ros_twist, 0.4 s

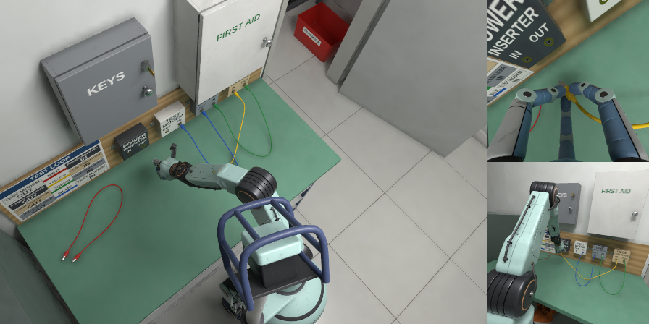R 605 155 137, 68 10 -73, -61 -47 -63, 10, tips 0 -13 143, 13 3 145, -13 3 145. Base. Camera -69 494 1677, 28 -37 -89, -61 -78 13

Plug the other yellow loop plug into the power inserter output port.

twist: {linear: {x: 0.097, y: 0.010, z: -0.004}, angular: {x: 0.08, y: -0.27, z: -0.56}}
gripper: {position: 0.000}
thumb: {thumb_x: 0.000, thumb_y: 0.000, thumb_z: 0.000}
index: {index_x: 0.000, index_y: 0.000, index_z: 0.000}
middle: {middle_x: 0.000, middle_y: 0.000, middle_z: 0.000}
cmd_vel: {linear: {x: 0.000, y: 0.000}, angular: {z: 0.000}}
